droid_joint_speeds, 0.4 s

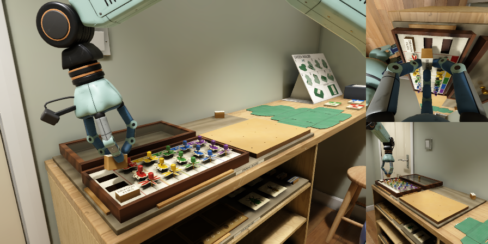R joints -41 41 66 -9 81 74, 415 354 100, -16 -22 -96, 87 -50 -3, 19, tips 0 -19 147, 17 10 146, -12 7 143. Torso joints 247. Base. Camera -35 561 291, 74 -62 -27, -65 -76 -3

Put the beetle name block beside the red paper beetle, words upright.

[-0.01, 0.05, 0.00, 0.01, -0.05, 0.00, 0.97, 0.000, 0.000, 0.000, 0.000, 0.000, 0.000, 0.000, 0.000, 0.000, 0.000, 0.000, 0.000, 0.000]
